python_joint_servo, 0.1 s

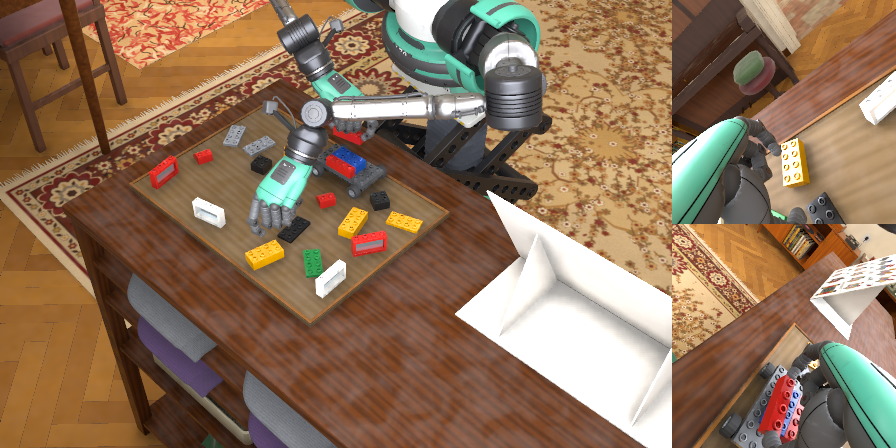R joints 131 16 -102 99 136 -52 -42, 397 136 918, 1 1 -100, -36 93 0, 39, tips 15 10 116, 15 83 116, 6 45 62, -10 42 56, -22 42 51. L joints 138 51 -121 101 74 -63 67, 636 245 891, 0 1 -100, -97 -24 0, 40, tips 15 -9 116, 15 -84 117, 6 -43 74, -10 -40 66, -21 -39 60. Torso joints 127. Base. Camera 1163 1217 1969, -40 -59 -70, -82 57 -1
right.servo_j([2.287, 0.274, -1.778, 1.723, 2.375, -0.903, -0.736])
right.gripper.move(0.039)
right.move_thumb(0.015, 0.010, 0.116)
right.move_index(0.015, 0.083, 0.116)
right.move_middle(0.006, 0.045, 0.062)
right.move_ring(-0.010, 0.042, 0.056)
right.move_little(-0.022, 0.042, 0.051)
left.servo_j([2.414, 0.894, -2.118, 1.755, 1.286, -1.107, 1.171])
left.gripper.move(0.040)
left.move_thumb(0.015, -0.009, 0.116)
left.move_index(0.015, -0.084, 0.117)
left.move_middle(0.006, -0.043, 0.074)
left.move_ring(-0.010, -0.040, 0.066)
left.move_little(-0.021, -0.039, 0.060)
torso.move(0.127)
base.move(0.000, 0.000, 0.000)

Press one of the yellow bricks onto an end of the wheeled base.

right.servo_j([2.360, 0.234, -1.824, 1.755, 2.358, -0.777, -0.566])
right.gripper.move(0.024)
right.move_thumb(0.016, 0.021, 0.115)
right.move_index(0.016, 0.071, 0.114)
right.move_middle(0.006, 0.044, 0.063)
right.move_ring(-0.010, 0.042, 0.057)
right.move_little(-0.021, 0.042, 0.050)
left.servo_j([2.376, 0.908, -2.096, 1.671, 1.349, -0.995, 0.942])
left.move_thumb(0.015, -0.008, 0.116)
left.move_middle(0.006, -0.043, 0.075)
left.move_ring(-0.010, -0.040, 0.067)
torso.move(0.126)
